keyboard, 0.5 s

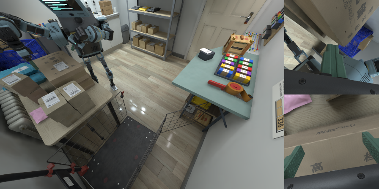R -824 424 652, -8 100 -2, -76 -5 65, 107. L -626 419 880, -75 64 15, -65 -76 -4, 0. Base. Camera 1490, -1 77 64, 100 2 0

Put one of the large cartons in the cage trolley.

B -7 -32 1.0
